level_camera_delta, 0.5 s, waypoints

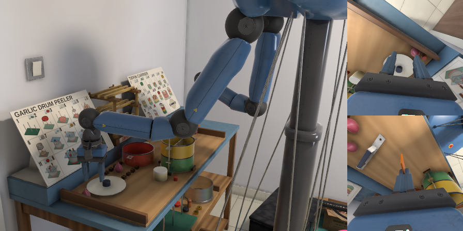R 115 550 1650, -15 99 -5, 55 4 -84, 2. L -271 584 1092, 2 100 2, -100 2 9, 45. Base. Camera 1480, 1 30 95, 100 -3 0

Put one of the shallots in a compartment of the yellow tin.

R396449399498557502498 L460534519498539502500 B500500500
